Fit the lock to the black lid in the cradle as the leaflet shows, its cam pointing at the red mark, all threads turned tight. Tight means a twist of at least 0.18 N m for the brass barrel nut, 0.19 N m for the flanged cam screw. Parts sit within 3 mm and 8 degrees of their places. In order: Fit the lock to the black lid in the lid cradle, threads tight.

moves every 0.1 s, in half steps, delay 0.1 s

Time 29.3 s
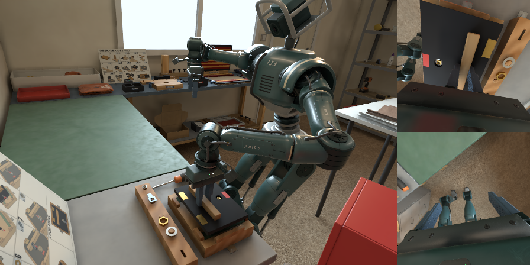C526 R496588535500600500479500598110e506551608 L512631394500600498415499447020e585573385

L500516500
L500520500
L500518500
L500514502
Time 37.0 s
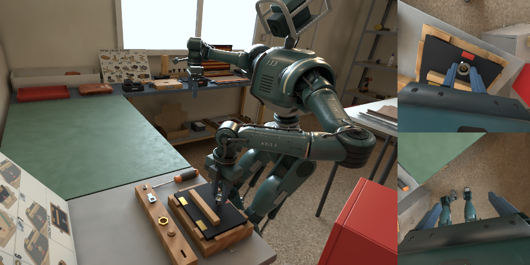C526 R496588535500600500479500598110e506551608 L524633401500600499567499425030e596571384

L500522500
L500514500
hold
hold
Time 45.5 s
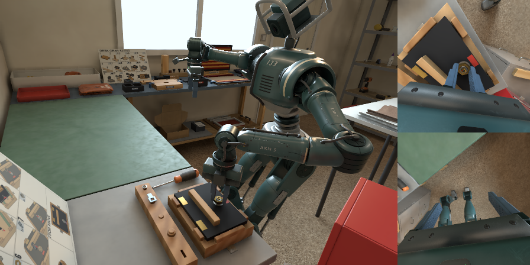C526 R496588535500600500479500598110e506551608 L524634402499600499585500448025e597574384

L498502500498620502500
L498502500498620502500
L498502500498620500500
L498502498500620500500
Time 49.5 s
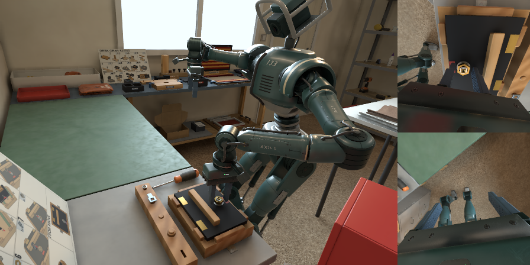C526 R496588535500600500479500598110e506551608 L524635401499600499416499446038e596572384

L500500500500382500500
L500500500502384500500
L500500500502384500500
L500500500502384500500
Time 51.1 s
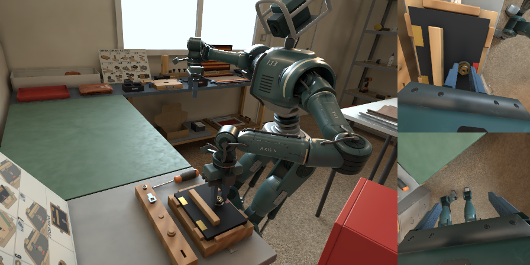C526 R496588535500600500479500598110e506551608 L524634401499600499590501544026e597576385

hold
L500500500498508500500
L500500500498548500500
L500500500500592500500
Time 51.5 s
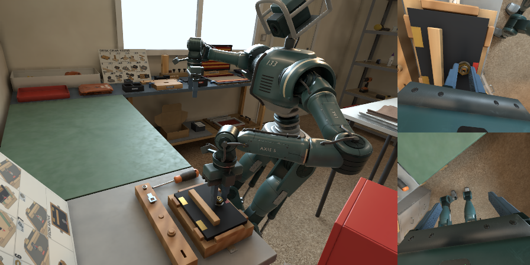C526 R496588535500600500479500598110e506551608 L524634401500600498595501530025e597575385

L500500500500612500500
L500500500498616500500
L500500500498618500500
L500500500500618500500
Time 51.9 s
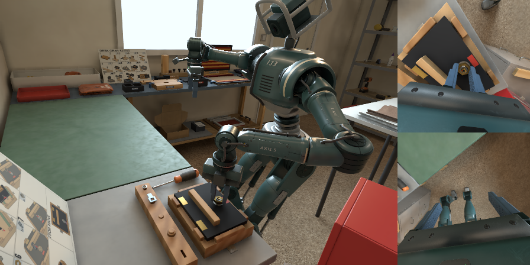C526 R496588535500600500479500598110e506551608 L524634402499600499585500448025e597574385

L500500498500616500500
L500500498498616500500
L498500498498616500500e498486496
L498500498498616500500
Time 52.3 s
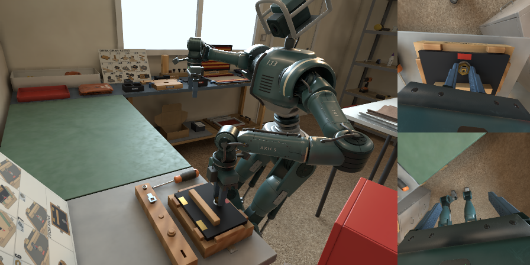C526 R496588535500600500479500598110e506551608 L524635402500600499515499401025e596573384

L498500498498618502500
L498500498498618502500
L498500498498616502500
L498500498498616502500
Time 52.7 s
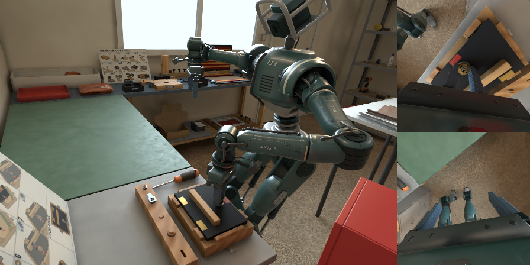C526 R496588535500600500479500598110e506551608 L524635402500600499434500425025e596572384

L498500498498618502500
L498500498498618502500
L498500498498616502500
L498500498500616502500
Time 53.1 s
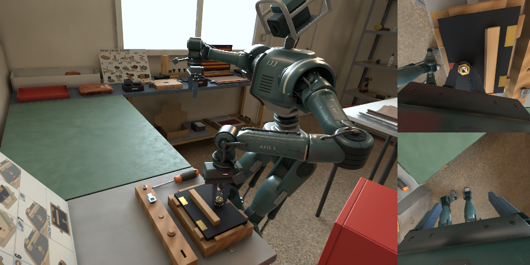C526 R496588535500600500479500598110e506551608 L524635402500600499400500502025e596571384

L496500498500618502500
L496500500498618502500
L496500500498618502500
L498500500500618502500
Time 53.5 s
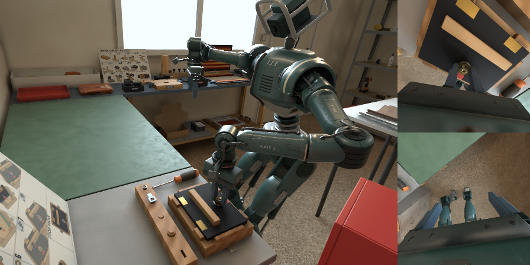C526 R496588535500600500479500598110e506551608 L524635401501600498437502578025e595571384

L498500500500616502500
L496500500500610502500
L496500500500570502500
hold
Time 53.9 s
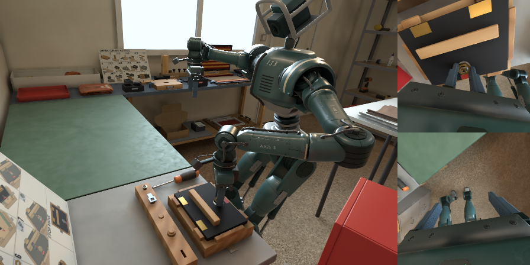C526 R496588535500600500479500598110e506551608 L524635401500600498505502600025e596570384

hold
hold
L498500500500500502513
hold
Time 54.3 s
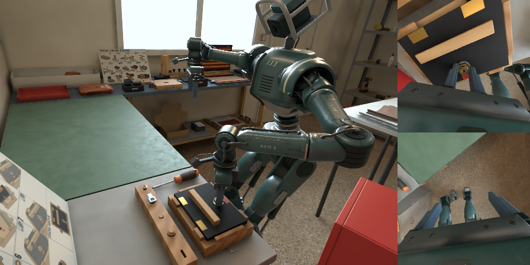C526 R496588535500600500479500598110e506551608 L524635401499600498507502600030e596570383

hold
hold
L500500500500474500500
L500500500502428500500
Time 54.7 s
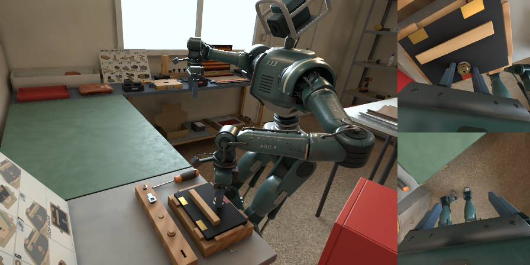C526 R496588535500600500479500598110e506551608 L524635401499600498500502600038e596570383

L500500500502394500500
L500500500500384500500
L500500500500384500500
L500500500502382500500
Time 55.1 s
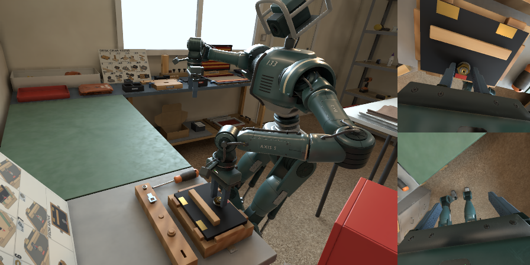C526 R496588535500600500479500598110e506551608 L524635401499600498427500568038e596571384

L500500500502382500500
L500500500500384500500e498498500
L500500500500384500500
L500500500502382500500
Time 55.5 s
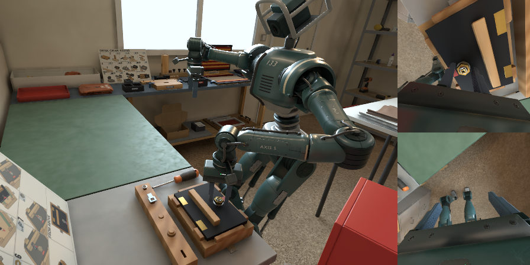C526 R496588535500600500479500598110e506551608 L524634401499600498401499488038e596571384

L500500500502382500500
L500500500500384500500
L500500500500384500500
L500500502502384500500
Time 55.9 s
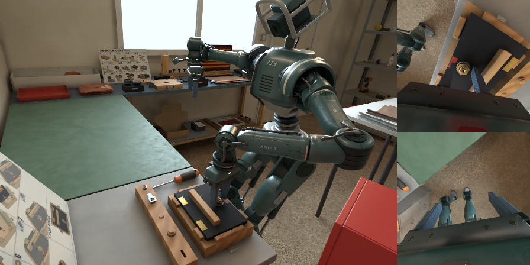C526 R496588535500600500479500598110e506551608 L524635401499600498446498416038e596572384

L500500502502384500500
L500500500502384500500
L500502500502382500500
L500500500500382500500
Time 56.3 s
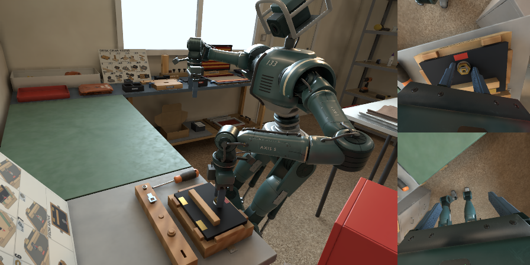C526 R496588535500600500479500598110e506551608 L524635401499600499530499405038e597573384

L500500500500384500500
L500500500502384500500
L500500500502382500500e500500500
L500500500500382500500
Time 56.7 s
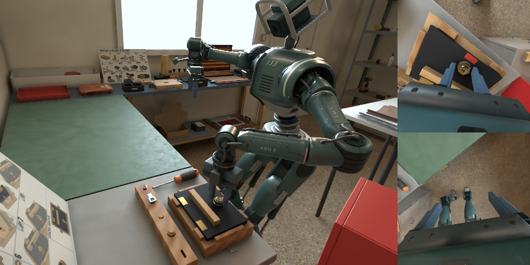C526 R496588535500600500479500598110e506551608 L524635401499600499592500462038e597574385

L500500500500384500500
L500500500502384500500
L500500500502410500462
L500500500500454500500
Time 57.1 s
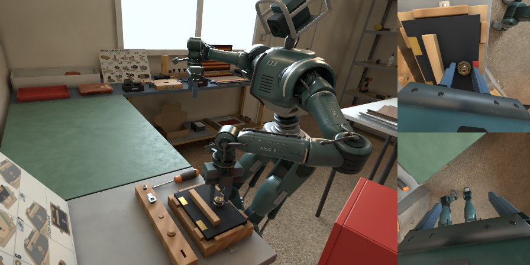C526 R496588535500600500479500598110e506551608 L524635401499600499592501539033e597575385

hold
hold
hold
hold
L500500500500528500500
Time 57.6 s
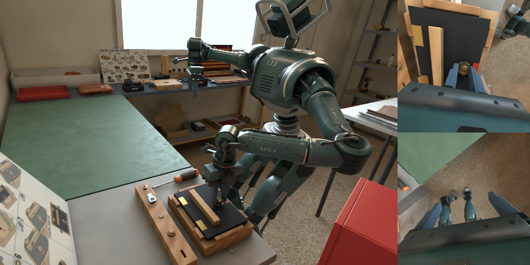C526 R496588535500600500479500598110e506551608 L524635401500600499590501544025e597576385

L500500500500574500500
L500500500500604500500
L500500500500614500500
L500500500498616500500
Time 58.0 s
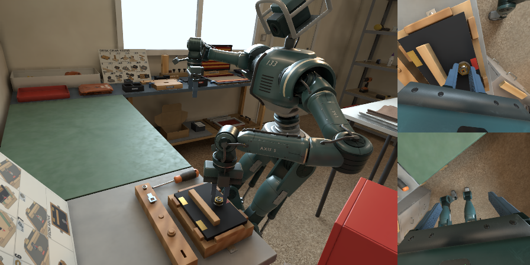C526 R496588535500600500479500598110e506551608 L524635401500600499598500478025e597575385

L498500500498618500500
L498500498498618500500
L498500498500616500500
L498500498500616502500
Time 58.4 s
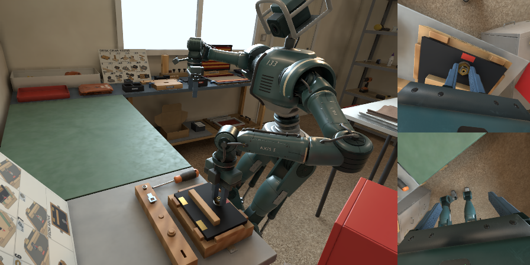C526 R496588535500600500479500598110e506551608 L524635402500600499546499411025e596574384

L498500498498618502500
L498500498498618502500
L498500498498618502500
L498500498498616502500
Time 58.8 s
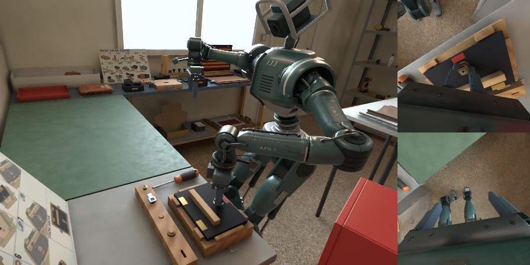C526 R496588535500600500479500598110e506551608 L524635402500600499461500408025e596573384

L498500498498616502500
L498500498498616502500e498490498
L498500498498616502500
L498500498498616502500
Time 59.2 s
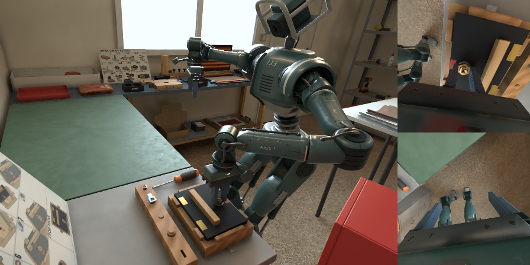C526 R496588535500600500479500598110e506551608 L524635402500600499405500470025e596571384

L498500498498618502500
L498500500498618502500
L498500500500616502500
L498500500500616502500
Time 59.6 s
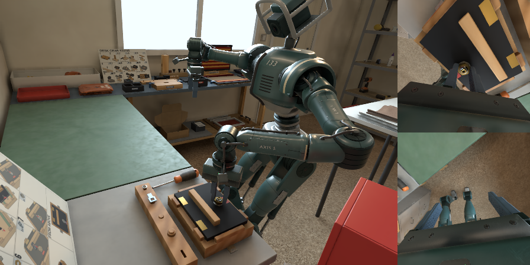C526 R496588535500600500479500598110e506551608 L524635401500600499416501554025e596571384

L498500500500618502500
L498500500500618502500
L498500500500618502500
L498500500500592502500
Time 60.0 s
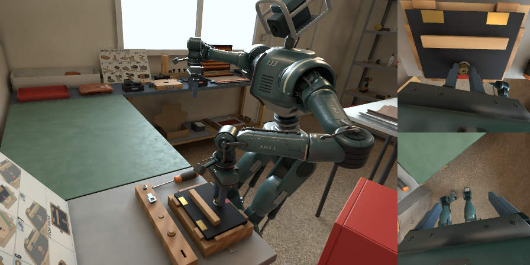C526 R496588535500600500479500598110e506551608 L524635401500600499487501599025e596570384

L498500500500544502500
hold
hold
L498500500500500500513
hold
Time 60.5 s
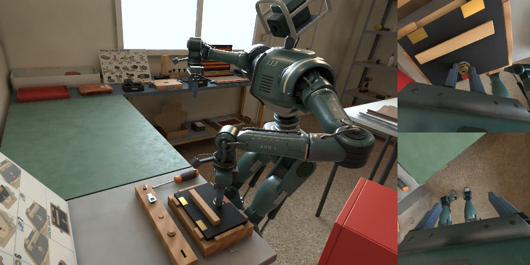C526 R496588535500600500479500598110e506551608 L524635401500600499507501600025e596570384

hold
hold
hold
hold
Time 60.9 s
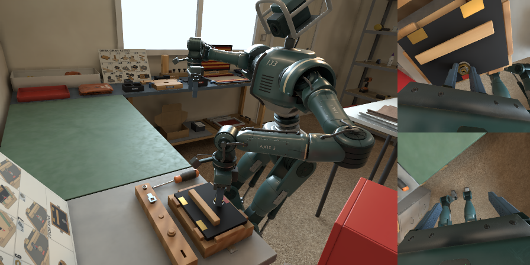C526 R496588535500600500479500598110e506551608 L524635401500600499507501600036e595570384

L502500500500492500500
L500500500500452500500
L500500500500408500500
L500500500500388500500
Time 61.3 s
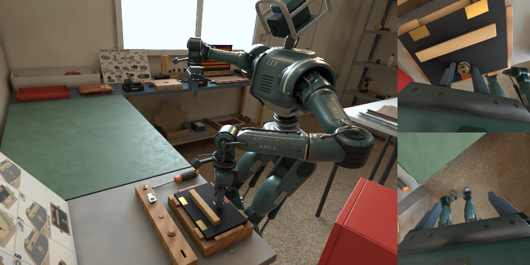C526 R496588535500600500479500598110e506551608 L524635401500600499482501598038e596571384

L500500500500384500500
L500500500500384500500e502496498
L500500500502382502500
L500500500502382502500
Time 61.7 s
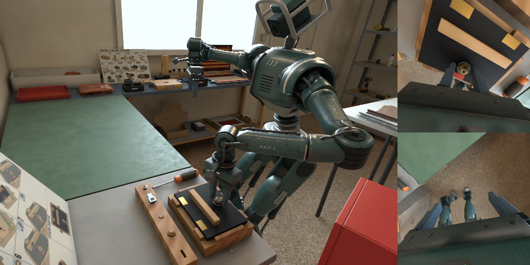C526 R496588535500600500479500598110e506551608 L524635401499600499414500550038e596570384

L502502500500384500500
L500500500500384498500
L500500500502382500500
L500500500502384500500
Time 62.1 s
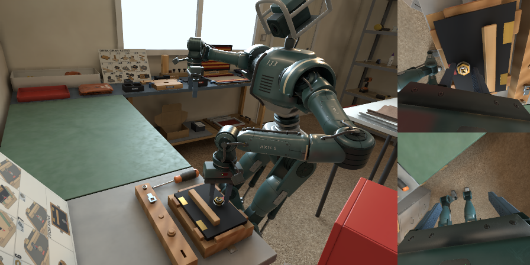C526 R496588535500600500479500598110e506551608 L524635401499600499406499466038e596571384

L500500500500384500500
L500500500500382500500
L500500500502384500500
L500500500502384500500
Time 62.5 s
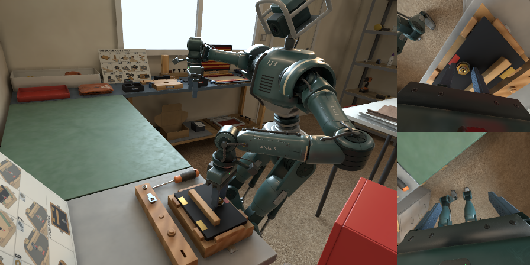C526 R496588535500600500479500598110e506551608 L524635401499600498466498406038e596572384

L500500500502384500500
L500500502500384500500
L500500500500382500500
L500500500502382500500
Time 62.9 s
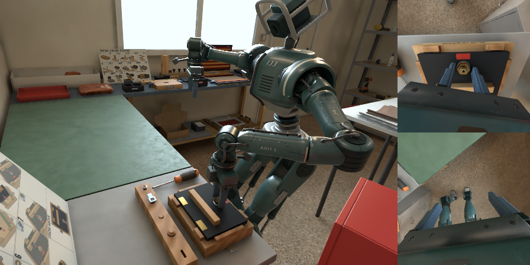C526 R496588535500600500479500598110e506551608 L524635402499600498550499413038e596574384

L500500498502382500500e500498500
L500500500500384500500
L500500500500384500500
L500500500502384500500
